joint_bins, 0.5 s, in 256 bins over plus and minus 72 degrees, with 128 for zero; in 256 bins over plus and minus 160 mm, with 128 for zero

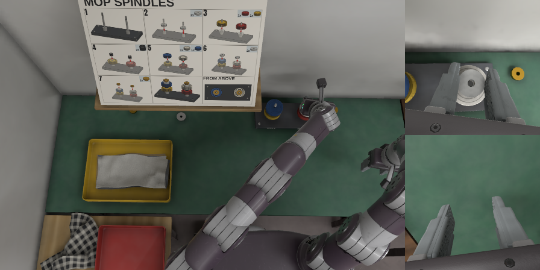R joints 42 19 4 117 0 40 -26, 318 -419 131, -1 0 -100, 26 96 0, 49. L joints -48 61 -1 52 -32 39 -127, 564 -264 135, 59 -16 -79, -26 -96 -1, 33. Torso joints 635. Base. Camera 79 144 1287, 32 -2 -95, -8 -100 -1

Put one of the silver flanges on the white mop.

128 128 128 128 128 128 128 134 128 128 129 129 127 126 130 1 128 128 128 128
